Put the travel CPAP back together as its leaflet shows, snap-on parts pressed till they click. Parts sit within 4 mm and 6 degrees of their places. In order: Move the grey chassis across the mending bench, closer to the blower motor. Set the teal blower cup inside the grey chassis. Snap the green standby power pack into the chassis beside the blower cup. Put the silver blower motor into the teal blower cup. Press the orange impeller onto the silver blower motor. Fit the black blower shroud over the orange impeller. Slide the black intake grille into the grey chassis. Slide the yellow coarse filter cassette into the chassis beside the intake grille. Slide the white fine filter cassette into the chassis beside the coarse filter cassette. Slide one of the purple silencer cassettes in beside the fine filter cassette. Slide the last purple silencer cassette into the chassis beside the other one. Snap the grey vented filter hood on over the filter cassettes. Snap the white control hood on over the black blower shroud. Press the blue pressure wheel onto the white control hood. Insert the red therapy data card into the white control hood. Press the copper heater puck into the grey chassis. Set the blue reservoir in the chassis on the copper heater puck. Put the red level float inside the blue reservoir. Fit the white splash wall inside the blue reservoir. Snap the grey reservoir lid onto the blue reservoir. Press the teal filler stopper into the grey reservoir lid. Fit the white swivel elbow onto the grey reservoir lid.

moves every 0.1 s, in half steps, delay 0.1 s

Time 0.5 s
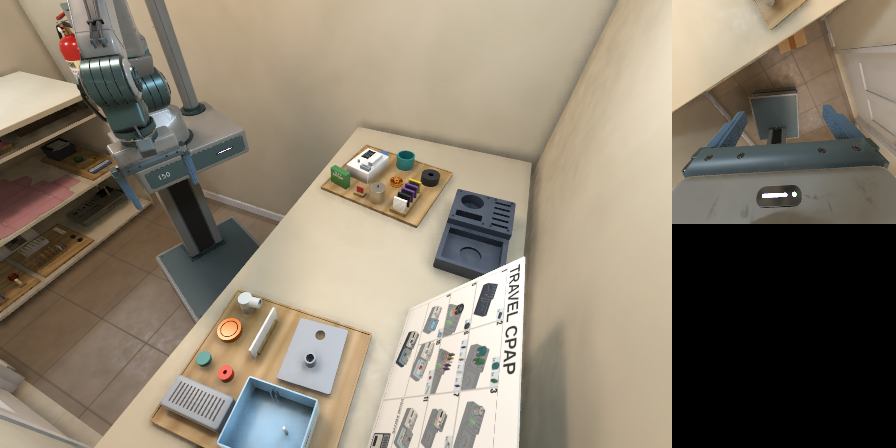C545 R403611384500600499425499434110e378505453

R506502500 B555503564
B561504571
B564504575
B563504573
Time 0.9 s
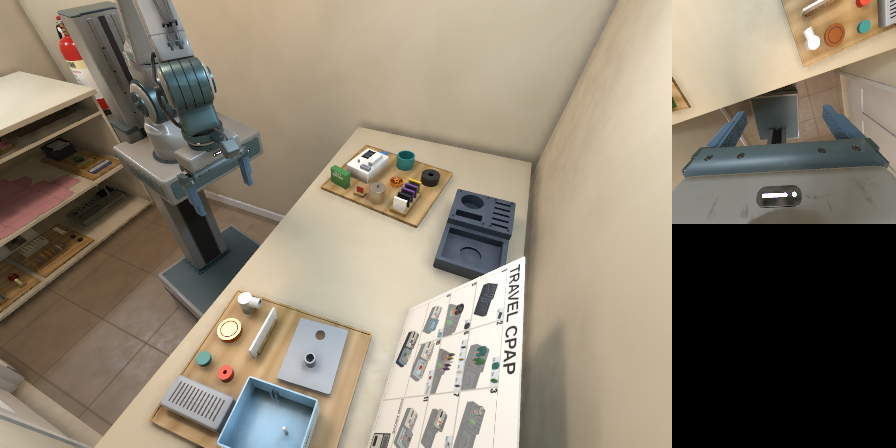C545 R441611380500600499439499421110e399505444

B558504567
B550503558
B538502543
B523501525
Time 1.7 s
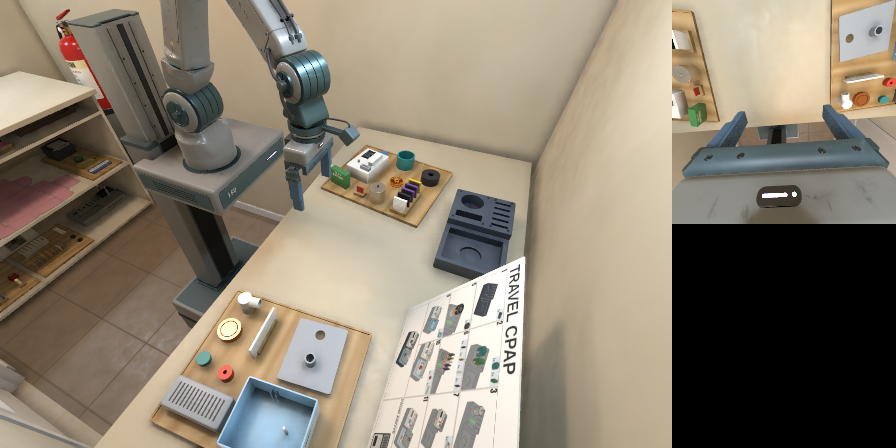C545 R481611384500600499457499410110e430505438

hold
hold
R526508505499500498460
R559520511499500496460
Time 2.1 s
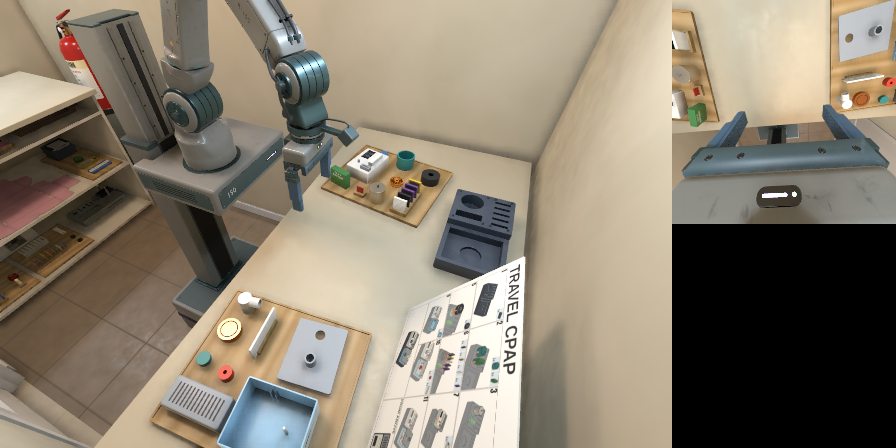C545 R481611384500600499457499410110e430505438

R594534519497500495460
R616540523498500493460
R628544526496500491468
R632546527496500491500
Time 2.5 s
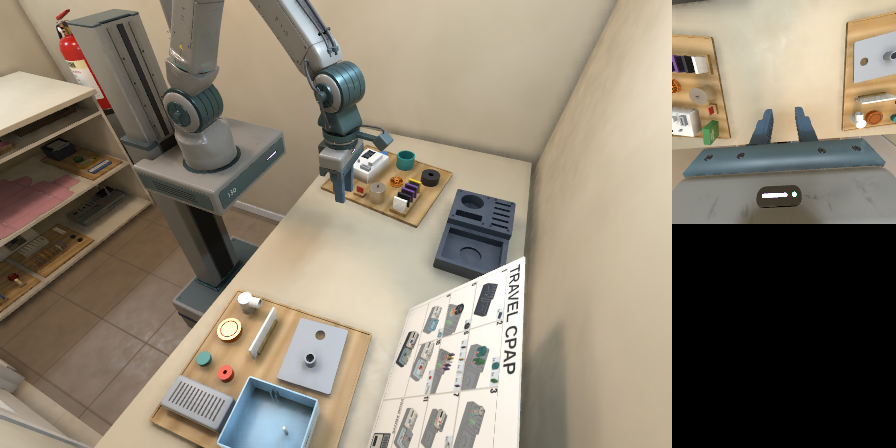C545 R501618388504600497457499410029e441509436

R632546527496500491500
R632544527496500491500
R630544525496500491500
R630544525496500491500
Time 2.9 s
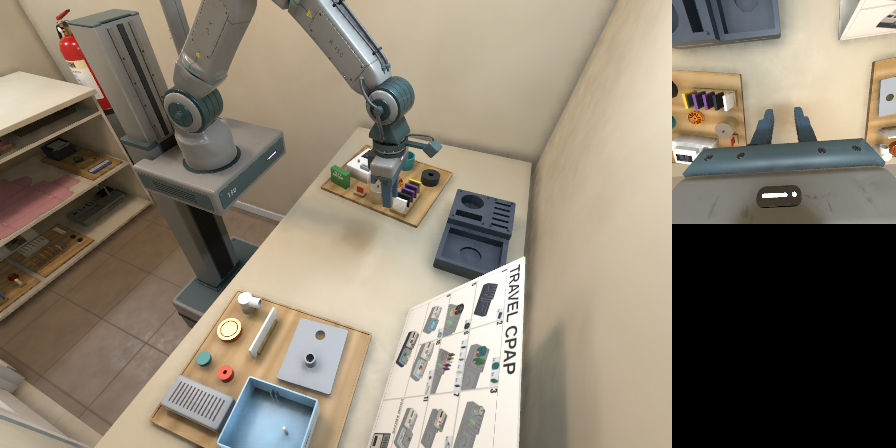C545 R524626392509599495457499410029e457519435

R631546523497500489500
R632544525495500488500
R630544525495500490500
R632544525496500491500
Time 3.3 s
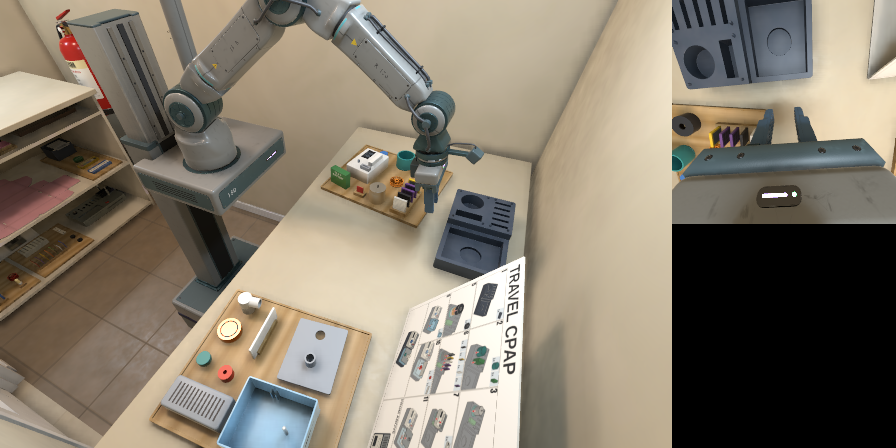C545 R550635397515599493457500410029e473534435

R631544523496500491500
R623544521496500491500
R595544517496500491500
R562540509
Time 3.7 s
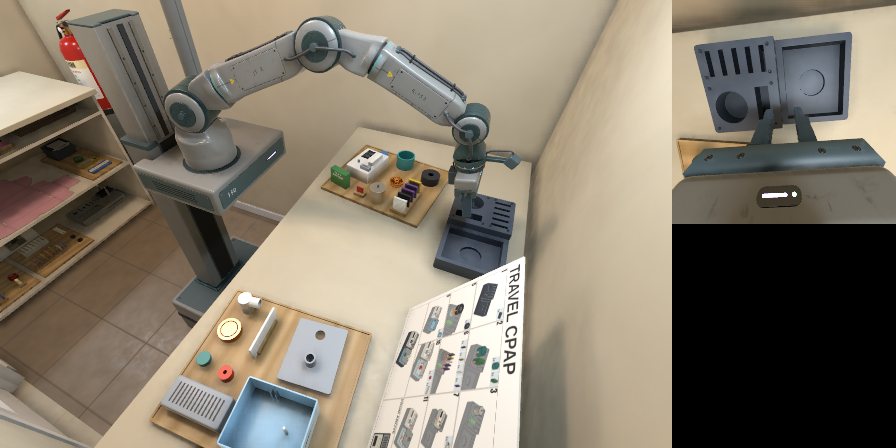C545 R579645403521597490457500410029e487556436

R529524502
R511508499
hold
hold
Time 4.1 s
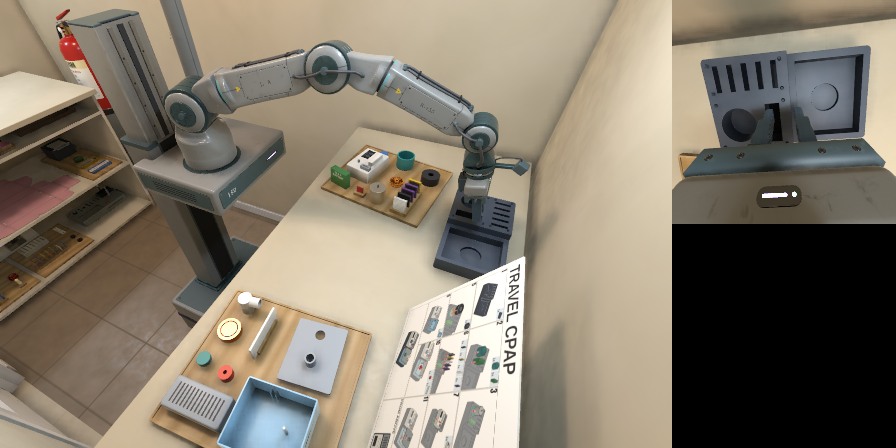C545 R585650404523597489457500410029e492567436

hold
R499516498498500499500
R499534498496498499500
R499550498
R501546498
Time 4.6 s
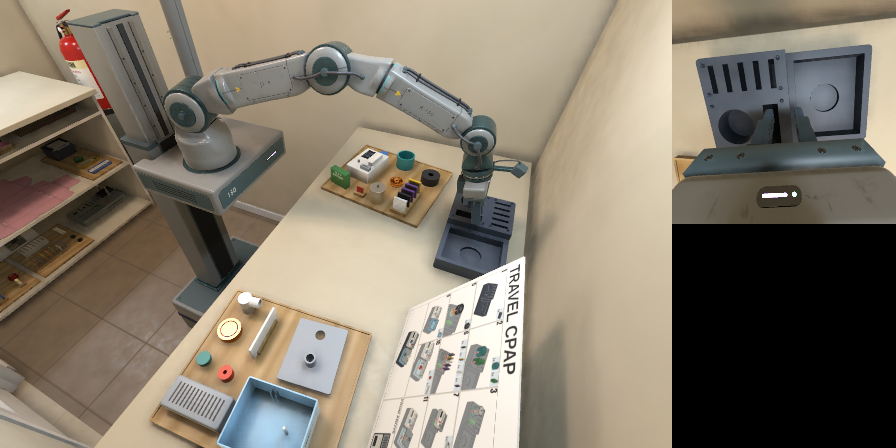C545 R585653403523597488458499409029e492568436

R500530500
R500512500501500498480
hold
R498498499500500500500
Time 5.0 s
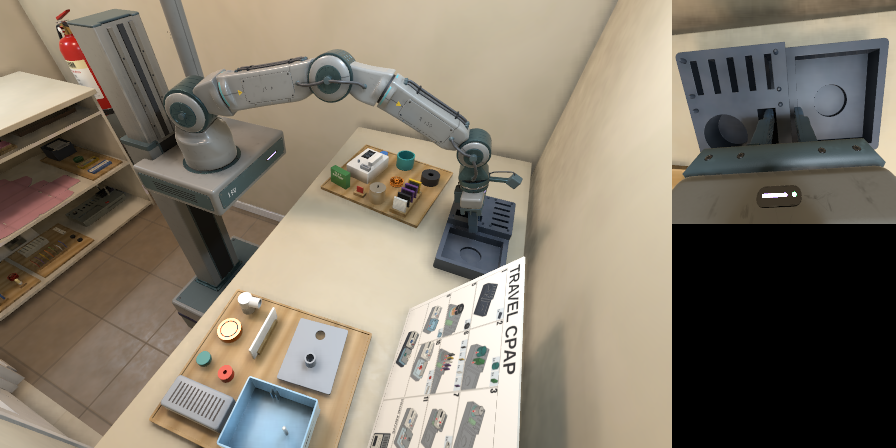C545 R585659403524596488458499409029e493571436

hold
R500494500
R501468498
R496434499
R476398497
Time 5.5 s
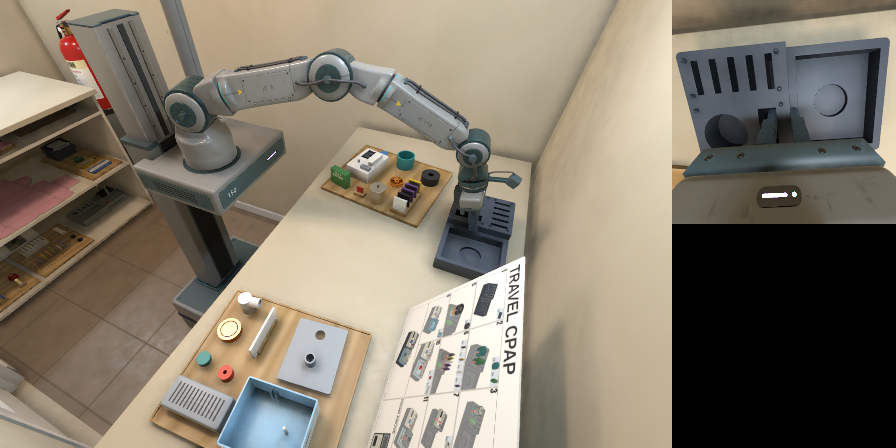C545 R585659403524596488458499409019e493571436

R444382501
R404416500
R376458498e432370518
R355492496e429388509
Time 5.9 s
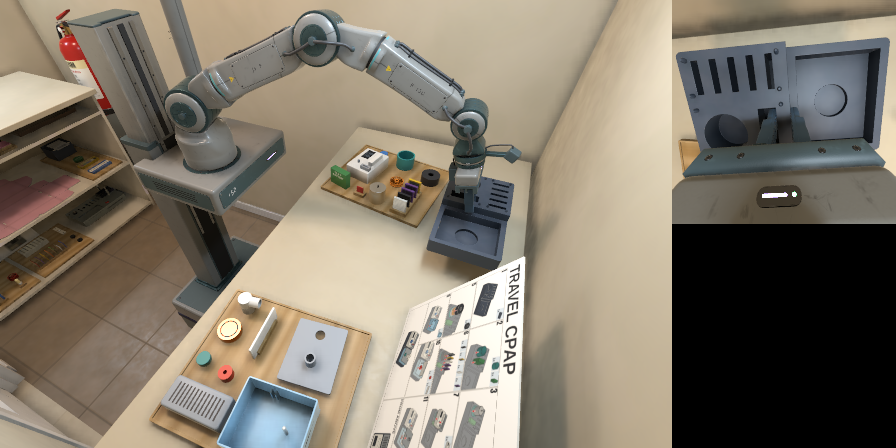C545 R575640403524596488458499409019e485550438

R354490494e425400501
R352490493
R352490493
R354492496500500500500
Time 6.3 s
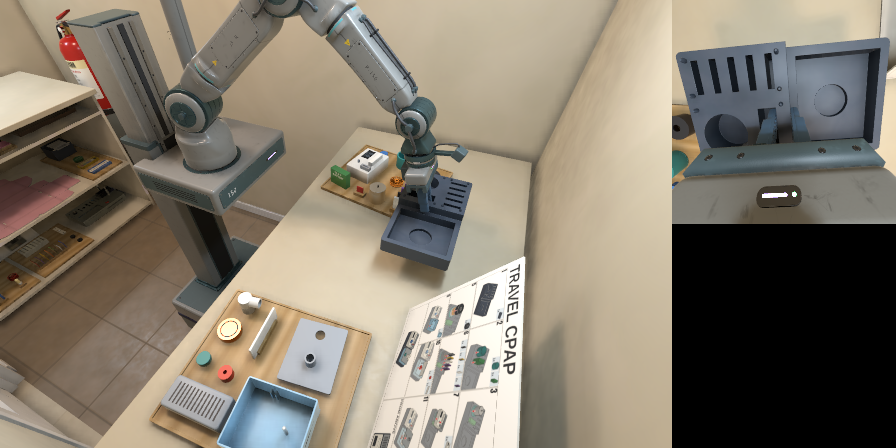C545 R546640402524596488458499409019e470529439

R354492494
R354492494
R357496492
R373524495
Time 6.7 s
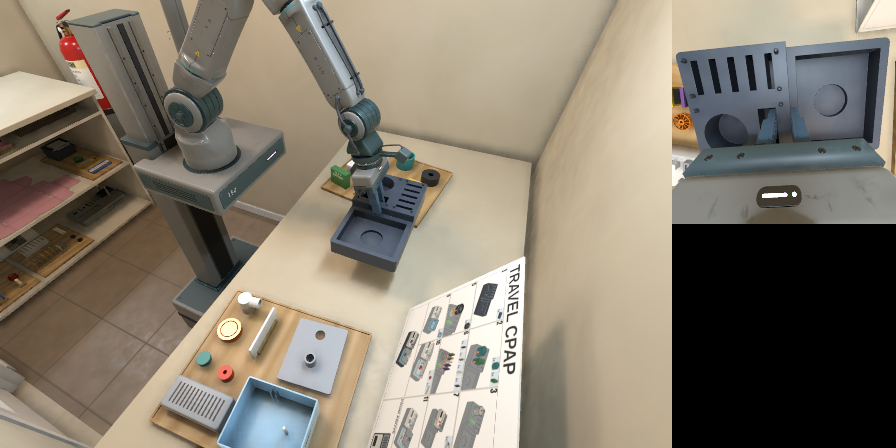C545 R520640401524596488458499409019e454516437

R397558496
R440576498
R478570498
R498548501
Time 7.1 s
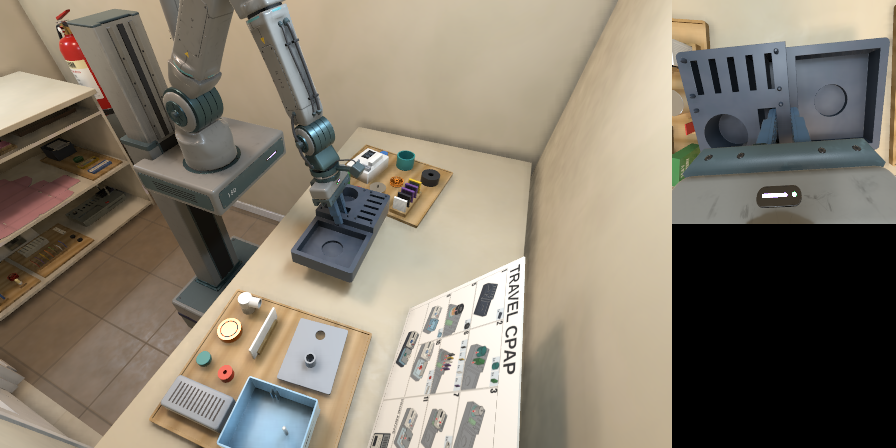C545 R496648400524596488458499409019e448515428

R499528502
R499512502
R500510500
hold
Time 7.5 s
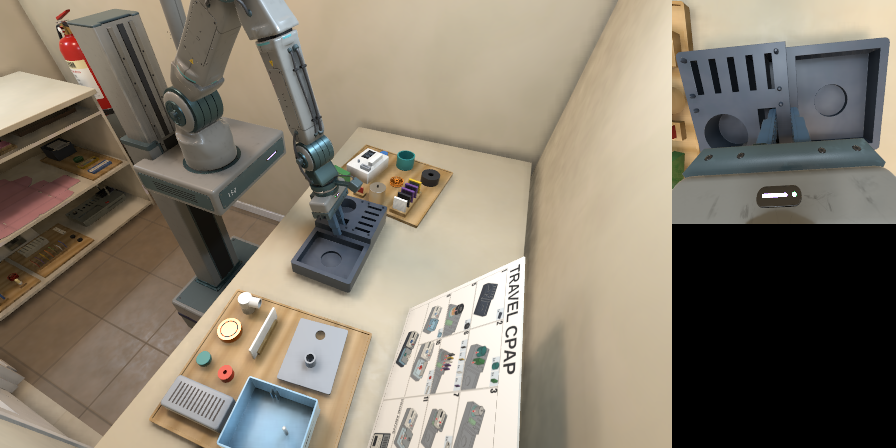C545 R495659400523597488458499409019e453520422

hold
hold
R500502500498502499510
hold
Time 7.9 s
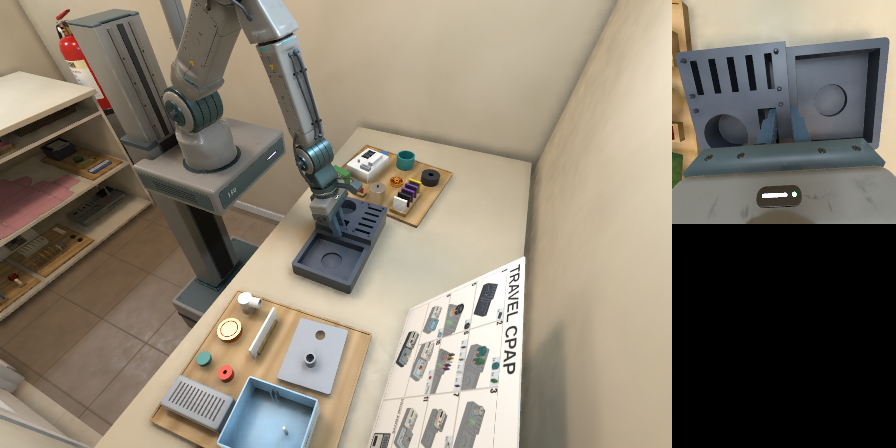C545 R495660400524596488458499409019e453521421

R498502501500500500500
hold
R498498499
R500474500
